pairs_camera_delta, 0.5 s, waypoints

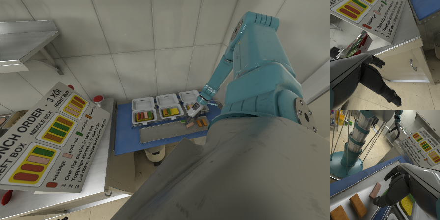R 163 69 687, 0 65 76, -85 40 -34, 40, tips 15 9 125, 15 85 126, 7 43 74. L -342 448 389, 0 65 76, 74 51 -44, 96, tips 15 12 123, 21 -106 124, 4 -106 125. Base. Head -48 49. Camera 628, 0 -65 -76

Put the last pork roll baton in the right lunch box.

R: position x=-2 y=+15 z=+16 rotation rx=+0.0 ry=-0.2 rz=+0.1 grip=-1 thumb thumb_x=+0 thumb_y=+1 thumb_z=+0 index index_x=+0 index_y=-1 index_z=+0 middle middle_x=+0 middle_y=+0 middle_z=+0 | L: position x=+0 y=+0 z=+0 | base forward=+0 left=+0 turn_left=+0.0
